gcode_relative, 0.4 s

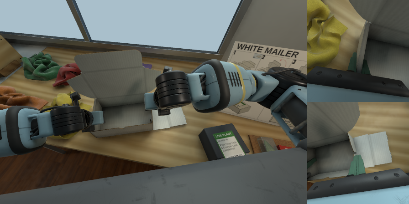R 448 -63 894, 43 7 -90, 2 -100 -6, 0. L 477 199 803, 49 -1 -87, 0 -100 1, 9. Base. Camera 191 -10 1282, 58 -8 -81, -14 -99 0

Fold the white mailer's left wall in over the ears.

T1 G91 G1 X22.3 Y-92.9 Z-3.3 A9.7 B12.1 C2.0 S0.0
T2 G91 G1 X-0.3 Y1.3 Z-0.1 A-2.2 B0.0 C0.1 S0.0
